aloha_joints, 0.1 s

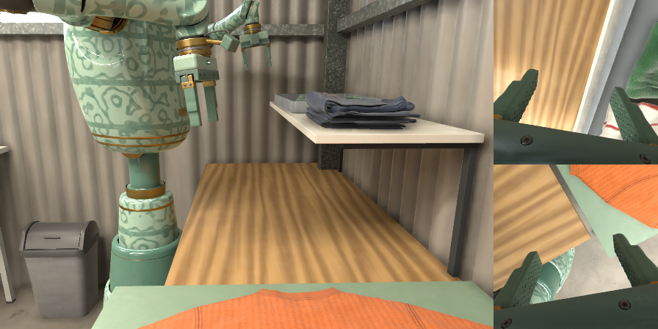R joints 69 81 -74 130 -134 99 21, 343 -351 1147, 14 -1 -99, -4 -100 1, 80. L joints 114 99 -92 133 138 -125 3, 286 423 1271, 17 3 -99, 95 25 17, 80. Torso joints 512. Base. Camera 606 -1060 1229, -23 94 -23, 97 24 0
[1.990, 1.719, -1.604, 2.321, 2.416, -2.182, 0.054, 0.73, 1.200, 1.413, -1.296, 2.269, -2.335, 1.729, 0.368, 0.72, 0.512, 0.000, 0.000, 0.000]

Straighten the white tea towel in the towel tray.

done
